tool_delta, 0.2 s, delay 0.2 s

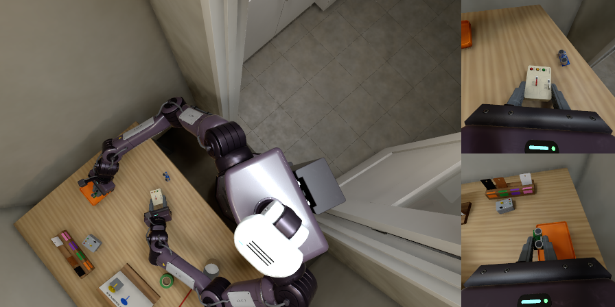R -583 1180 -45, -52 70 -49, -66 4 75, 19. L -341 1272 -88, -20 68 71, 96 0 28, 49. Base. Camera 2091, 0 99 10, 100 0 0

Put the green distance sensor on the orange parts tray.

R484540545486500515481 L500499500500500500491 B500500500
